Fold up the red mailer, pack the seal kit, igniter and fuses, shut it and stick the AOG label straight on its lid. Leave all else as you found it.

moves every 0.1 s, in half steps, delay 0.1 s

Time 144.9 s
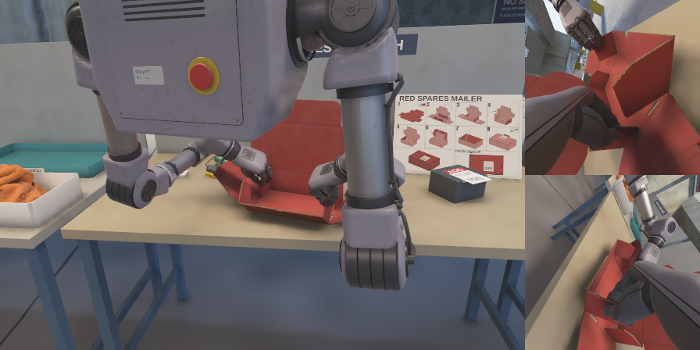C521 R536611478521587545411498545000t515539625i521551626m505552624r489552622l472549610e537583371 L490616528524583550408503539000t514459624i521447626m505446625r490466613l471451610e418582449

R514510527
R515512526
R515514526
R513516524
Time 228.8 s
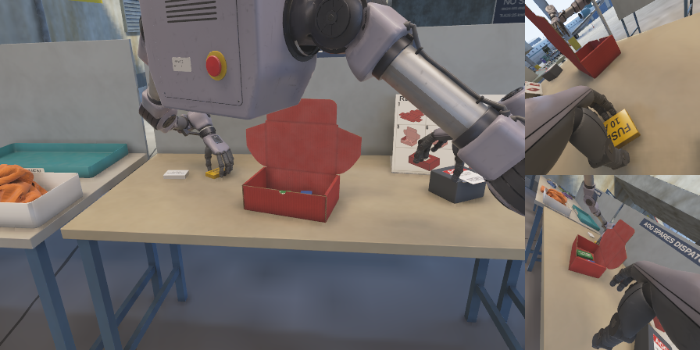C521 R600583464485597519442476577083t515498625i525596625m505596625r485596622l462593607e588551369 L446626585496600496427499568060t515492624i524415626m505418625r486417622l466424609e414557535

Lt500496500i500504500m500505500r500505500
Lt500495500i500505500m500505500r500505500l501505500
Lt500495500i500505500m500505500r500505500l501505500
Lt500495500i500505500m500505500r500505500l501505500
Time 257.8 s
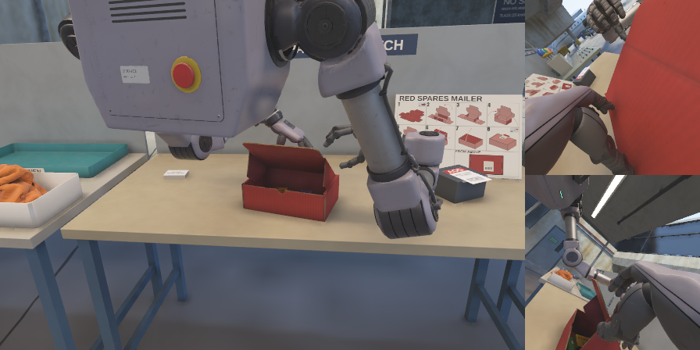C521 R541580486427560531447421529055t515512624i524581625m505581625r486582622l465582609e556578398 L516602533502600500405502532095t514509624i525400626m505397625r484396622l461400604e448566481

R450498518508502496500
R452498517514500496500
R457498513521500491500
R465498507526500488500
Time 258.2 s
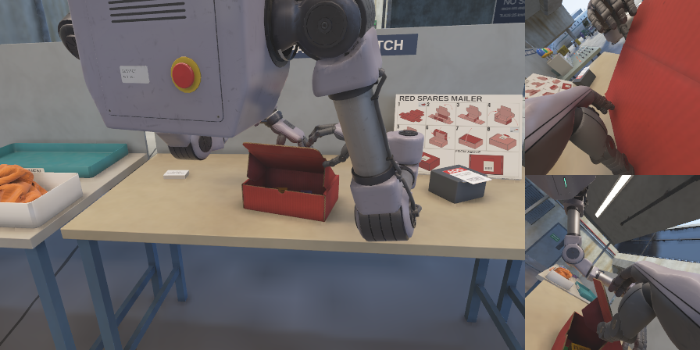C521 R529580491429560537444420523055t515512624i524581625m505581625r486582622l465582609e546581401 L516602533502600500405502532095t514508624i525400626m505397625r484396622l461400604e448566481

R479498497529500488500
R491500492532500487500
R495502490533500486500
R496502492534498484500 L498504499
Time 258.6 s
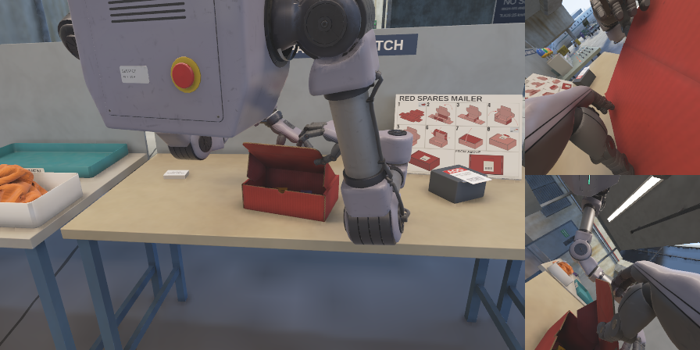C521 R526580492434558548438422508055t515512624i524581625m505581625r486582622l465582609e544582399 L516602533502600500405502532095t514509624i525400626m505397625r484396622l461400604e448566481

R496502492533498486500 L500502506
R498504490533500486500 L501500514
R496506489533500486500 L503502521
R496508492534500484500 L503504524
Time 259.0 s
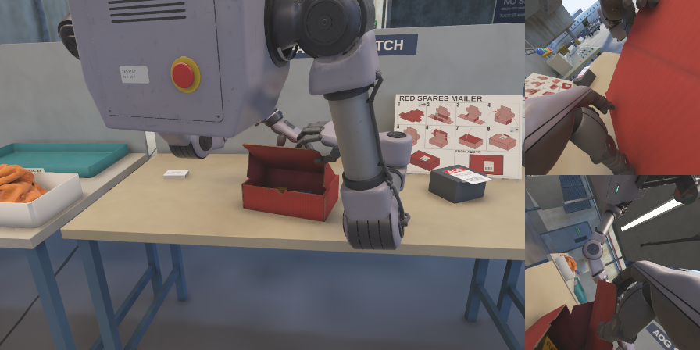C521 R525580491440551561430429490055t515512624i524582625m505581625r486582622l465582609e543583396 L516602534501600499405501532095t515509624i525400626m505397625r484396622l461400604e448565482

R496510492534500484500 L504514520t500501500m500499500
R496514492533500486500t499500501 L502518513
R496516492533498486500 L500520506500498500500
R497516495534498484500t497501501 L500514503
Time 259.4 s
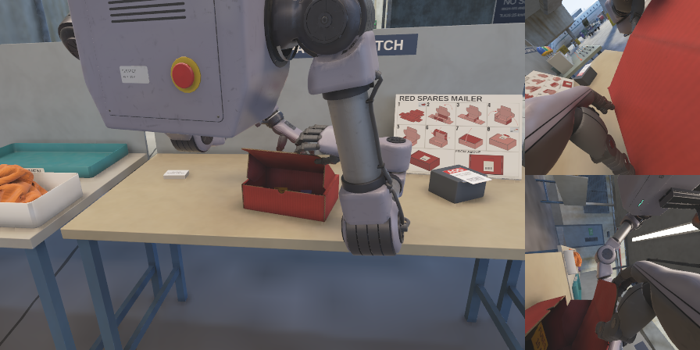C521 R525581489445541573423442474056t517511624i524582625m505581625r486582622l465582609e541583392 L517604538501600499405501532096t515510624i525400626m505397626r484396622l461400604e448563486

R498514496536500483500t496502500i500499500 L500512500
R498516496534500482500t497504499i500498500 L500512500i500497499
R498516496533500483500t497510499i500495500m500498500 Li500496499
R498514499533498483500t497515498i499492500m500496500
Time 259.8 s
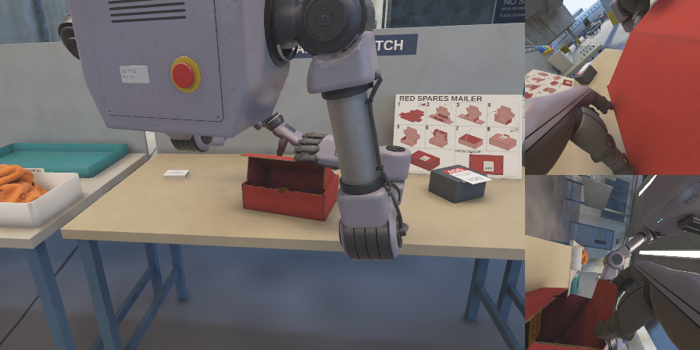C521 R524584488448527581418458462056t519511625i524582625m505581625r486582622l465582609e540583390 L517606539502600499405502531096t515510624i525399626m505396626r484396622l461400604e448562486

R500516500534498482500 L498508496i500496499
R499516502536500483500t497509499i499493500m500499500
R497514503536500483500t496504500i499494500m500501500
R499516504534500482500t496501500i500495500m500502500 Lt502498501
